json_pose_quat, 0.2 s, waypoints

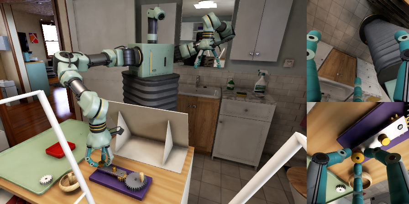R 393 -544 66, 0 0 -100, 80 -60 0, 29, tips 0 -23 146, 19 11 146, -19 11 146. L 359 134 406, 0 0 -100, 0 -100 0, 142, tips 0 82 147, 71 -41 147, -71 -41 147. Base. Camera 941 -725 526, -73 59 -34, 62 78 2
{"right": {"position": [0.393, -0.544, 0.066], "rotation": [0.000, 0.895, 0.446, 0.001], "gripper": 0.029, "thumb": [0.000, -0.023, 0.146], "index": [0.019, 0.011, 0.146], "middle": [-0.019, 0.011, 0.146]}, "left": {"position": [0.359, 0.134, 0.406], "rotation": [0.000, -1.000, 0.000, 0.000], "gripper": 0.142, "thumb": [0.000, 0.082, 0.147], "index": [0.071, -0.041, 0.147], "middle": [-0.071, -0.041, 0.147]}, "base": [0.000, 0.000, 0.000]}

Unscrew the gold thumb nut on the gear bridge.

{"right": {"rotation": [0.000, 0.895, 0.446, 0.000], "gripper": 0.035, "thumb": [0.000, -0.026, 0.147], "index": [0.022, 0.012, 0.146], "middle": [-0.021, 0.012, 0.146]}, "left": {"position": [0.359, 0.134, 0.405]}}
